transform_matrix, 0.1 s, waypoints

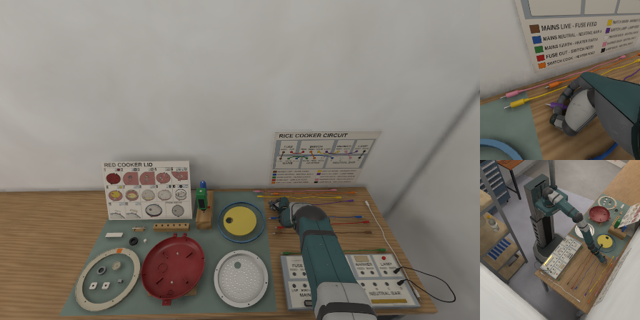R 783 79 -1, 44 54 -72, 77 -63 0, 1, tips 18 34 107, 19 55 109, 7 45 63. Base. Camera 23 182 977, 74 8 -66, 10 -99 0
matrix: 0.456 0.773 0.440 0.783 0.556 -0.634 0.538 0.079 0.695 0.000 -0.719 -0.001; gripper: 0.001; thumb: 0.018 0.034 0.107; index: 0.019 0.055 0.109; middle: 0.007 0.045 0.063
base: 0.000 0.000 0.000

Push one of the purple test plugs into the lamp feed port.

matrix: 0.389 0.796 0.465 0.778 0.623 -0.599 0.503 0.076 0.679 0.094 -0.729 0.026; gripper: 0.000; thumb: 0.020 0.055 0.093; index: 0.023 0.035 0.094
